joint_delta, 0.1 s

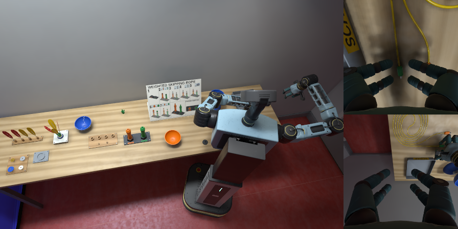R joints 99 75 -86 105 -87 87 98, 492 -347 322, 24 10 -97, -39 92 0, 42, tips 19 -29 131, 19 29 131, -19 29 131, -19 -29 131. L joints 63 -8 -97 63 -112 73 -88, 412 -119 26, 1 -5 -100, -96 -29 1, 26, tips 19 21 110, 19 -21 109, -19 -21 109, -19 21 109. Torso joints 767. Base. Camera -651 310 1541, 54 8 -84, 21 -98 4

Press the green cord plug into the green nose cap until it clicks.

R500499500500500500501499i500500500m500500500r500500500 L492491491481494492493499t500500500i500501500m500500500r500500500 B500500500
